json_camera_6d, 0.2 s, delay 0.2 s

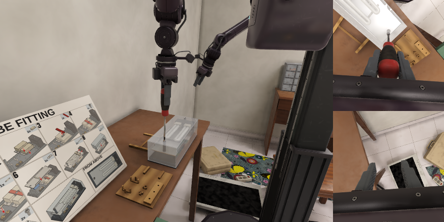R 196 -173 1194, -36 76 55, 58 -27 76, 46. L -3 -38 667, -2 93 35, 26 35 -90, 29. Base. Camera 454, 2 -94 -35
{"right": {"position": [0.196, -0.173, 1.194], "rotation": [-0.729, -0.592, 0.344, 0.584, -0.275, 0.764], "gripper": 0.046}, "left": {"position": [-0.003, -0.038, 0.667], "rotation": [0.964, -0.074, 0.255, 0.265, 0.347, -0.900], "gripper": 0.029}, "base": [0.000, 0.000, 0.000]}

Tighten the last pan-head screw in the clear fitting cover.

{"right": {"position": [0.196, -0.173, 1.194], "rotation": [-0.729, -0.592, 0.344, 0.584, -0.274, 0.764], "gripper": 0.046}, "left": {"position": [-0.003, -0.044, 0.666], "rotation": [0.760, -0.213, 0.614, 0.649, 0.279, -0.707], "gripper": 0.020}, "base": [0.000, 0.000, 0.000]}
